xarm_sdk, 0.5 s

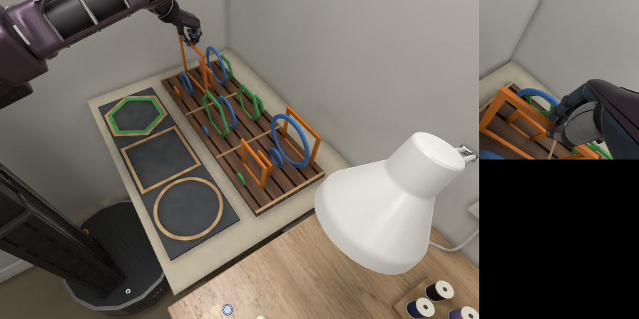R 565 -40 1058, 1 0 -100, 96 -27 1, 2, tips 12 32 105, 20 45 106, 6 46 106, -8 34 51, -18 33 45. Base. Camera 78 -711 1567, 42 40 -82, 68 -73 -1
arm.set_servo_cartesian([565.2, -39.6, 1058.3, 179.6, -0.3, 74.6])
arm.set_gripper_position(19)
arm.move_thumb(12.2, 31.5, 104.7)
arm.move_index(20.1, 45.4, 105.8)
arm.move_middle(5.7, 46.3, 105.6)
arm.move_ring(-8.4, 33.8, 50.6)
arm.move_little(-17.9, 33.3, 45.1)
base.move(0.0, 0.0, 0.0)

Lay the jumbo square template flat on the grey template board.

arm.set_servo_cartesian([554.6, -44.8, 1130.7, 180.1, -0.2, 74.9])
arm.set_gripper_position(0)
arm.move_thumb(13.5, 44.4, 100.4)
arm.move_index(18.2, 38.8, 103.6)
arm.move_middle(4.8, 40.1, 102.6)
arm.move_ring(-8.4, 34.8, 47.9)
arm.move_little(-17.7, 33.9, 43.9)
